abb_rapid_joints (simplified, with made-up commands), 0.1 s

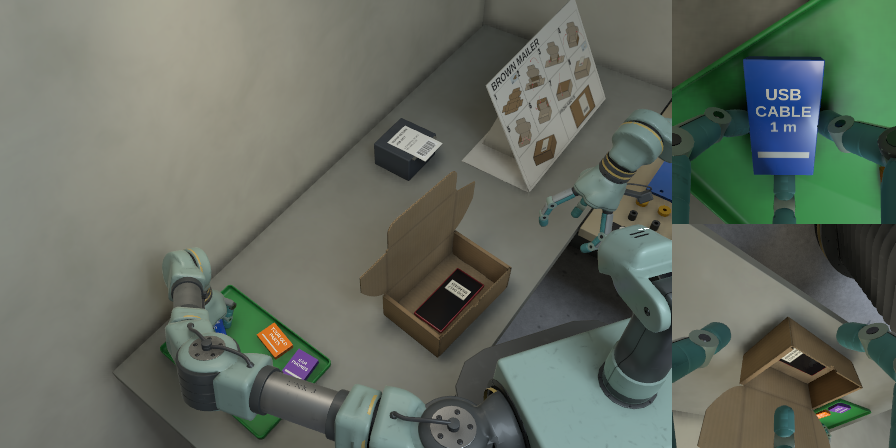R joints 96 59 -89 119 -104 90 83, 433 -206 189, 5 34 -94, -66 72 22, 88, tips 0 -52 147, 45 26 147, -45 26 146. L joints 86 57 -107 60 -106 84 -79, 532 530 18, 0 0 -100, 55 -84 0, 52, tips 0 34 146, 30 -17 146, -29 -16 146. Torso joints 344. Base. Camera -225 387 1208, 62 -12 -77, -28 -96 -8
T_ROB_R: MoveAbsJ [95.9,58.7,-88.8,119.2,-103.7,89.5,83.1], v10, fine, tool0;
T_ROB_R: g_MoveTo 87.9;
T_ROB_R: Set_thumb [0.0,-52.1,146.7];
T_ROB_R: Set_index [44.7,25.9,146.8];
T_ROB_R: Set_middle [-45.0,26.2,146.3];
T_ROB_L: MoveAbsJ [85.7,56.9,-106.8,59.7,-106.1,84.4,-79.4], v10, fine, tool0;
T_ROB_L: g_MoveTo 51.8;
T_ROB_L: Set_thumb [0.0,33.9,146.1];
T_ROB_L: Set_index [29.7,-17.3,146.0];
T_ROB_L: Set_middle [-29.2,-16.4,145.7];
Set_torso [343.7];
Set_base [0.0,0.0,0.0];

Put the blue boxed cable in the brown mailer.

T_ROB_R: g_MoveTo 88.8;
T_ROB_R: Set_thumb [0.0,-52.4,147.1];
T_ROB_R: Set_index [45.4,26.3,146.0];
T_ROB_R: Set_middle [-45.1,26.7,146.1];
T_ROB_L: MoveAbsJ [86.5,57.1,-107.0,60.0,-106.4,85.3,-79.7], v40, fine, tool0;
T_ROB_L: g_MoveTo 36.9;
T_ROB_L: Set_thumb [0.0,24.9,143.6];
T_ROB_L: Set_index [17.6,-9.8,142.6];
T_ROB_L: Set_middle [-18.3,-10.5,142.2];
